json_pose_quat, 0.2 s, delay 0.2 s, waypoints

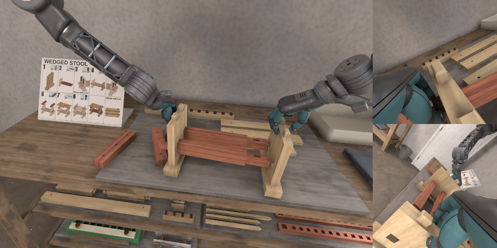R 153 -216 213, 14 13 -98, -43 90 5, 19, tips 14 29 124, 23 63 125, 8 62 125, -10 43 56. L 61 132 130, 11 -27 -96, -93 -37 0, 8, tips 19 -29 124, 16 -60 125, 7 -45 63, -10 -43 56. Base. Camera -451 -290 544, 69 50 -52, 60 -80 4
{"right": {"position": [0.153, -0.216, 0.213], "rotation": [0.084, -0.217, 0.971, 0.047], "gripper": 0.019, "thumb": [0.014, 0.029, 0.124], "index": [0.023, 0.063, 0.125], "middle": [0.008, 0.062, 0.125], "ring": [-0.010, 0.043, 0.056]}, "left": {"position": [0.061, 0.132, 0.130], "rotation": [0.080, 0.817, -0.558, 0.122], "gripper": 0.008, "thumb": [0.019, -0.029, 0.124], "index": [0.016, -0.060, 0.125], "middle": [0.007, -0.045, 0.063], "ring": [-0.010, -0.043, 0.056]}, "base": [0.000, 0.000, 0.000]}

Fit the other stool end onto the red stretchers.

{"right": {"position": [0.152, -0.214, 0.215], "rotation": [0.087, -0.209, 0.973, 0.047], "gripper": 0.004, "thumb": [0.015, 0.049, 0.118], "index": [0.023, 0.057, 0.123], "middle": [0.006, 0.050, 0.118]}, "left": {"position": [0.059, 0.135, 0.123], "rotation": [0.079, 0.817, -0.559, 0.116], "gripper": 0.000, "thumb": [0.018, -0.060, 0.111], "index": [0.021, -0.032, 0.111], "middle": [0.006, -0.045, 0.063]}}
